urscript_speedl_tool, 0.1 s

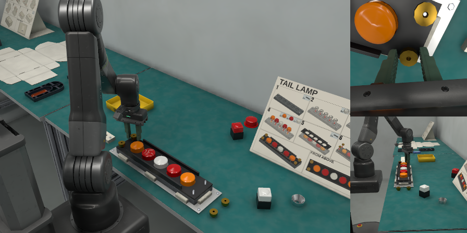R -177 846 1138, 0 100 0, -94 0 35, 32. Base. Camera 902, -1 55 83, 100 2 0

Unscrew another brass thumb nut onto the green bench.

speedl(in_tool([0.000, 0.000, 0.000, -0.01, -0.04, 2.05]), a=5)
rq_move(180)
set_base([0.000, 0.000, 0.00])
